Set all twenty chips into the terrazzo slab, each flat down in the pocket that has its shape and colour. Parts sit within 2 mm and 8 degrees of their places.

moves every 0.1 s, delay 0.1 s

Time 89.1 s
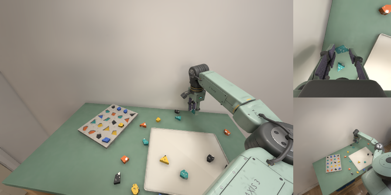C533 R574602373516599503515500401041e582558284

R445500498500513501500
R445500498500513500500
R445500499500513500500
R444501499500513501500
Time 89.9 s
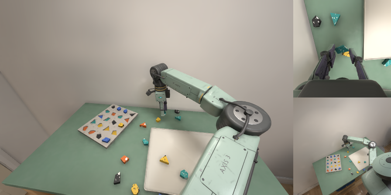C533 R525602372515599496475500403041e569553299

R446500498500513501500
R446500498500513501500
R446500498500513501500
R446500499500513500500
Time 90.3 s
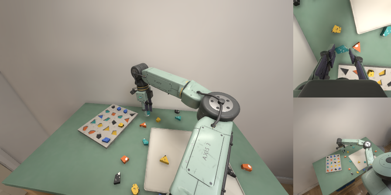C533 R502603371515599493456500410041e557551309

R444500499500513500500
R444500498500513500500
R445500498501514501500
R447500498501513501500
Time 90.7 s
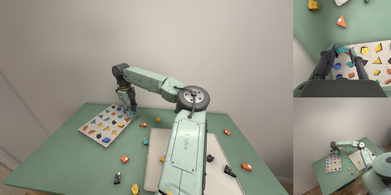C533 R478602370513599490439500421041e541551318

R446500498500513501500
R446502498500513500500
R447505498501513500500
R455509499501511500500
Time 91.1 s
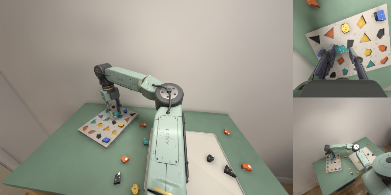C533 R454603369511599487424500435041e523551324

R466512499501509501500
R480512499500506501500
R491509500500503501500
R498505500
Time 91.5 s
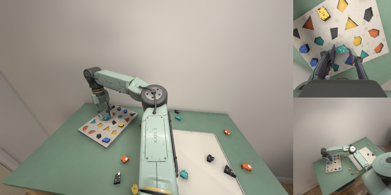C533 R441608369509599486417500444041e511554327

R500502500
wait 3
R500500500
R500502500
R500504500
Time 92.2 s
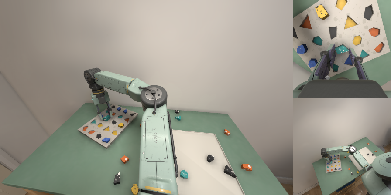C533 R441609369509599487417500444041e511555327

R500504500
R500504500
R500504500
R500503500
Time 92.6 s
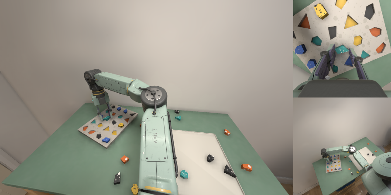C533 R441610369509599487417500444041e511555327

hold
hold
R500501500500500500514
R500500500500500500507
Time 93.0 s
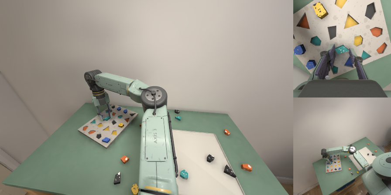C533 R441611369509599487417500444041e511556327

hold
hold
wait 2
R500495500
R501489500
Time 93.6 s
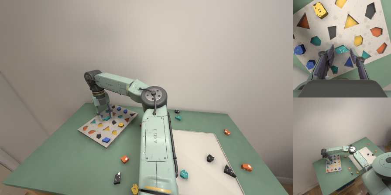C533 R441611369509599487417500444048e511556327

R504487500500501500500
R510488499500501500489
R523492497501502500500
R535495495501503500500
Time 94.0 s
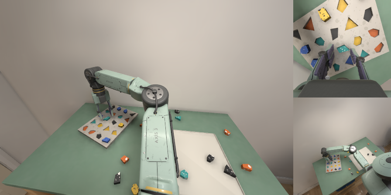C533 R443606369508599487416500445048e513553326

R546497493501504501500
R553499492501504501500
R556500492501504501500
R556500492500504500500e549501480
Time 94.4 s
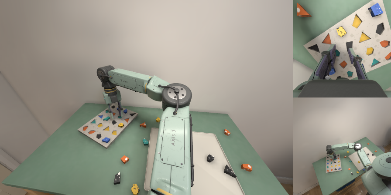C533 R462605366507599489414500450037e532550322

R555500492500504500500
R555500492500504501500
R556500492501504501500
R555500492501504500500
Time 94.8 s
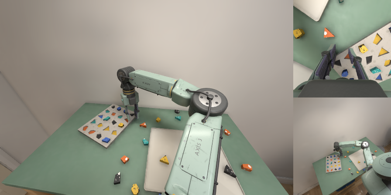C533 R486605362505599490411500455037e553550311

R555500492500504500500
R555500492500504500500
R555500492501504500500
R554500492501504500500
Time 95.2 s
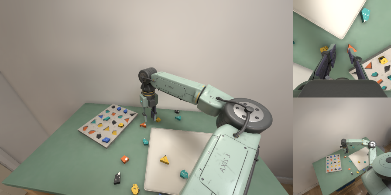C533 R511605359503600492408500461037e569551297

R554500492501504500500
R555500493501504500500
R555500493501504500500
R556500492501504500500
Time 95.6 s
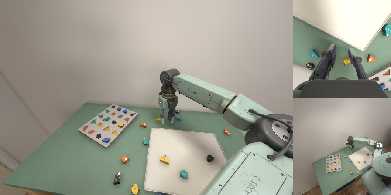C533 R535605355502600494406500466037e580552283

R555500492501504500500
R555500492501504500500
R555500492501504500500
R555500492501504500500
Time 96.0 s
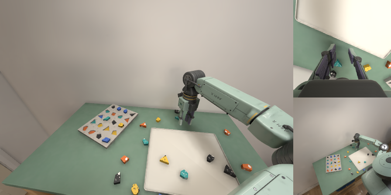C533 R559605352501600495404500472037e587554270

R555500492501504500500
R556500492501504499500
R554500492502504499500
R556501492502504499500
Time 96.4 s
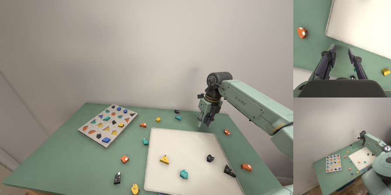C533 R583605349500600497402499478037e590556261

R554503492501504500500
R551505493501504500500
R539508495501503499500
R528510496501502499500
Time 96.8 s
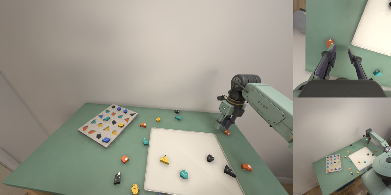C533 R606606345499600499401499484037e592559258

R514508498
R506506499
R501503501
hold
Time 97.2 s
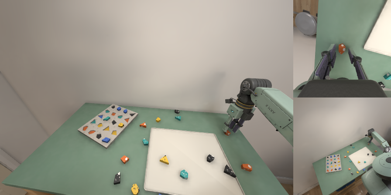C533 R614609344500600500401500486037e592561257

hold
hold
R500504500500501500500
R500509500
R500511500
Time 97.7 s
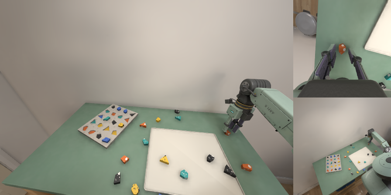C533 R614610344500600500401500486037e592561257

R500509500500500500478
R500505500
R500503500
hold
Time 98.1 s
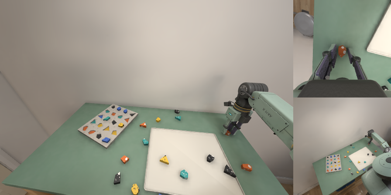C533 R614614344500600500401500487030e593563257

hold
hold
hold
R500491500
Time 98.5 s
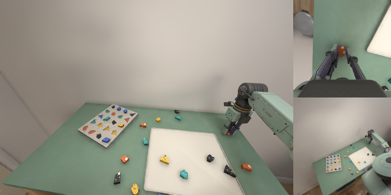C533 R614614344500600500401500487022e593563257

R499481500
R495476500500501500500
R489478500500502500500
R478484500500505500500
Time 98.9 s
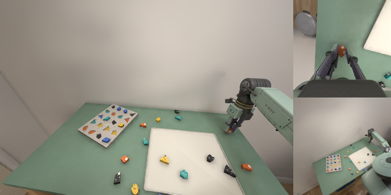C533 R614608344500600500401500487022e592560257

R465491499500508500500
R453496500500510500500
R448498500500511501500e500497497
R445500500500512501500
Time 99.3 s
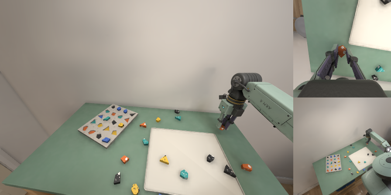C533 R599603344501600500400501498022e592556255

R445500500500511501500
R443500500500511501500
R444500500500512501500
R444500500500512501500
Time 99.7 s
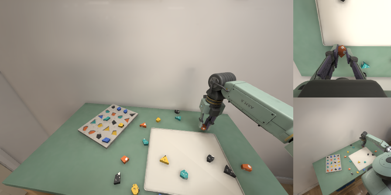C533 R575603344501600500401501515022e591554255

R444500500499511501500
R444500501500511501500
R444500501500511501500e491492521
R443500500500511501500e493503527
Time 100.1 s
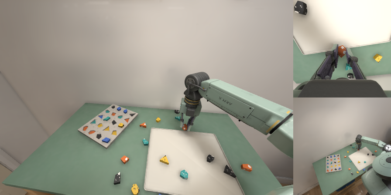C533 R551603344501600500405501532022e588548261

R445500500500511500500e492504529
R445500500500511501500e488498530
R444500500500512501500e486503534
R444500500500512501500e483503536
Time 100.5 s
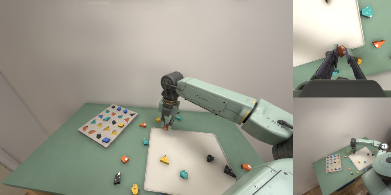C533 R527603344501600500412501548022e583548274

R445501500500511501500e479498535
R444500500500511500500e477502538
R445500499500511500500e474503538
R445500500500511501500e470498535
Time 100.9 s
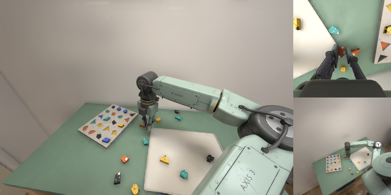C533 R502603344501600500422501562022e574549290

R445499500500511501500e467505537
R445500500500511500500e464505536
R445501500501512500500e461497530
R445500500501512501500e458494526
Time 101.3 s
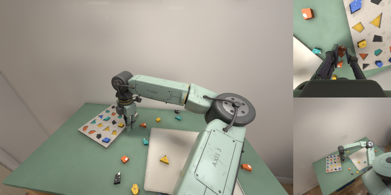C533 R478603343501600499433501575022e559549306

R444499500501511501500e456506529
R445500500500511501500e454508527
R446501500500511501500e453500520
R446502500501511500500e452498516
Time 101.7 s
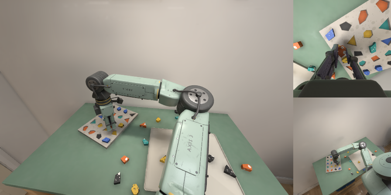C533 R453603343500600499447501585022e540550318

R450506500501511500500e455499512
R459511500501509501500
R472513500501507501500
R486510500
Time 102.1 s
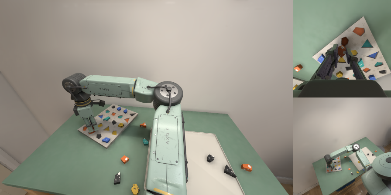C533 R432606343501600500461501592022e520549324

R495507501500501501500
hold
R501501500
hold
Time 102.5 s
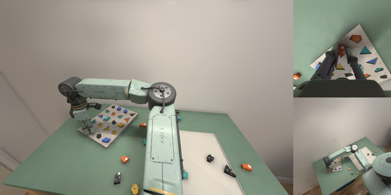C533 R428609343500600500465500594022e517551325

hold
hold
R500502500
R500503501
R500504501
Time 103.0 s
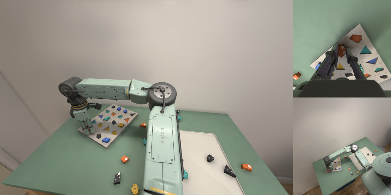C533 R428609343500600500464500593022e517551325

R500504500
R501504500
R501504500
R500503500
